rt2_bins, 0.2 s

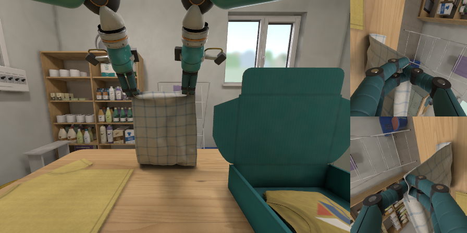R 608 -46 309, 71 -1 -70, -69 18 -70, 0, tips 0 -6 145, 12 2 147, -12 3 147. L 607 140 305, 70 1 -71, 70 17 69, 0, tips 0 -1 142, 12 -7 149, -12 -1 142. Base. Head 0 9. Camera 201 0 278, 99 0 -15, 0 -100 0

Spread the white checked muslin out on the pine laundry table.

0 114 128 117 128 132 128 255 128 128 128 128 128 128 128 128 128 114 128 118 128 132 128 255 128 128 128 128 128 128 128 128 128 128 128 128 128 128
